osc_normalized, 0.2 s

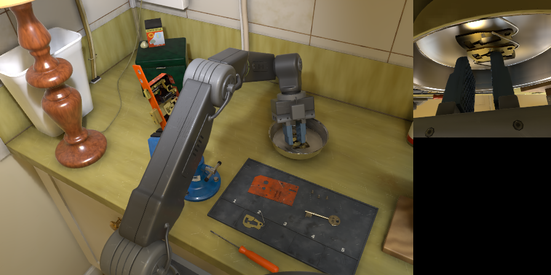R 501 -74 37, -37 -32 -87, 65 -76 0, 20. Camera -176 -293 700, 59 43 -68, 53 -84 -7

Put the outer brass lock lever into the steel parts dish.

[0.000, 0.000, 0.000, 0.000, 0.000, 0.000, 0.40]
